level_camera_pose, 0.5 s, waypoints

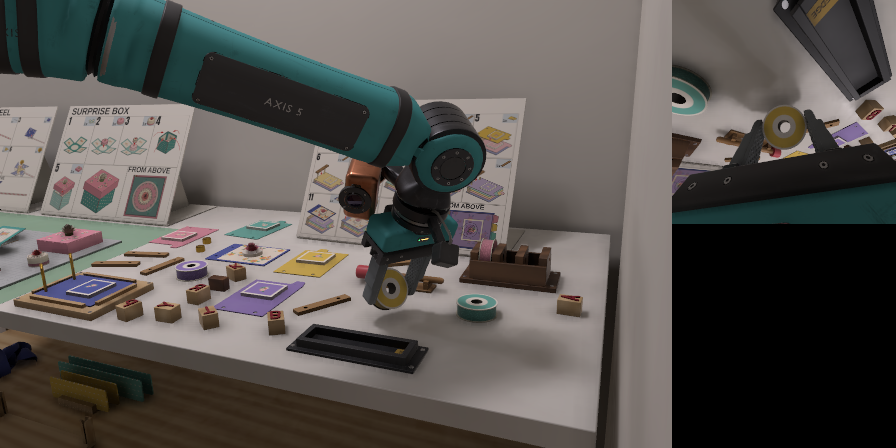R 60 302 748, -25 90 34, -86 -4 -51, 55. Base. Camera 345, -1 27 96, 100 5 0
R515575437475590534414496449055 B500500500

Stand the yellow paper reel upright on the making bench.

R515577437457565563418500443051
